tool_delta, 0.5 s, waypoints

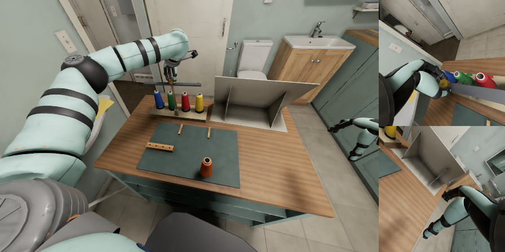R 424 325 207, 0 100 0, 21 0 98, 81, tips 13 -10 103, 18 89 104, 3 90 105. L -100 306 574, 0 100 0, 64 0 -77, 18, tips 14 -25 104, 20 -53 105, 5 -56 105. Base. Camera 558, -4 74 67, 100 5 0

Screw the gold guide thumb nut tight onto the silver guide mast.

R501500500500500500500t500500500 L498499501500500614485t500491498i499504499m500506498 B500500500
